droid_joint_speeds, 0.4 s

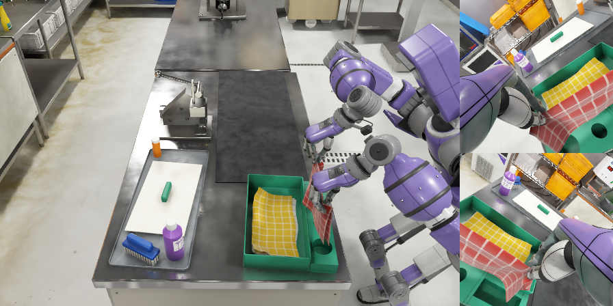R joints 154 19 -93 105 -97 94 -84, 502 8 205, 0 0 -100, 98 -21 0, 0, tips 15 36 126, 20 49 125, 3 48 126, -13 47 121. L joints 130 53 -66 110 78 -89 42, 539 180 206, 0 0 -100, -98 21 0, 0, tips 15 -38 126, 22 -51 126, 4 -50 126, -13 -47 122. Torso joints 318. Base. Camera 892 852 958, -12 -76 -63, -99 15 0

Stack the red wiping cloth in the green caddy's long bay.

[-0.11, 0.00, -0.09, 0.07, -0.15, -0.08, 0.09, 1.00, 0.000, 0.000, 0.000, 0.000, 0.000, 0.000, 0.000, 0.000, 0.000, 0.000, 0.000, 0.000, -0.15, 0.03, -0.04, 0.05, -0.12, 0.13, 0.02, 1.00, 0.000, 0.000, 0.000, 0.000, 0.000, 0.000, 0.000, 0.000, 0.000, 0.000, 0.000, 0.000, 0.000, 0.000, 0.000, 0.000]
